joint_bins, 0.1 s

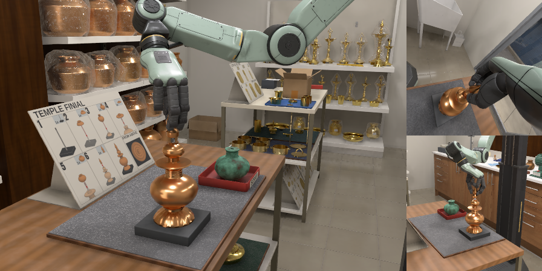R joints -27 38 69 39 -111 -89, 539 364 280, 0 0 -100, -64 77 -1, 20, tips 20 36 149, 30 74 150, 8 75 150, -14 51 67. Torso joints 824. Camera 204 1152 476, 30 -92 -26, -95 -32 1

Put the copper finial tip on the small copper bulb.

128 128 128 128 128 128 12 128 128 128 128 128 128 128 128 128 128 128 128 128
